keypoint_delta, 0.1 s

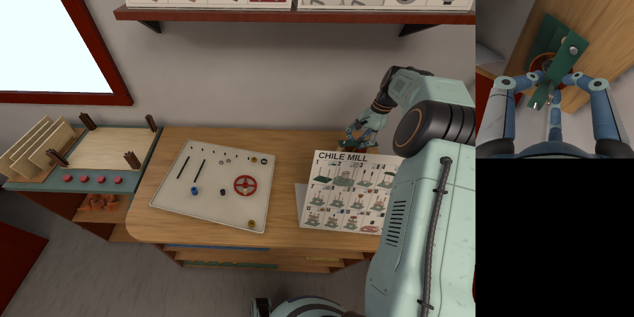R 484 540 532, -1 100 -3, -1 3 100, 30, tips 0 -27 146, 17 12 144, -16 12 144. Base. Camera 701, 0 77 63, 100 0 0

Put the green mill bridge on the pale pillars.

R500508500500500515500500485t500508497i497495498m502495498 B500500500
